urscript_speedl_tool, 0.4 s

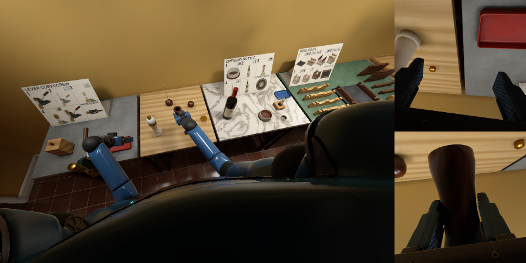R -131 745 537, -42 50 75, -87 0 -49, 46. L -446 718 329, 0 87 50, -100 0 0, 94. Base. Camera 897, 0 88 47, 100 0 0

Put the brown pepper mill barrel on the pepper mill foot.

speedl(in_tool([0.000, 0.000, 0.000, 0.00, 0.00, 0.00]), a=5) # right
rq_move(155) # right
speedl(in_tool([0.000, 0.000, -0.001, 0.00, 0.00, 0.00]), a=5) # left
rq_move(0) # left
set_base([0.110, 0.029, -0.075])
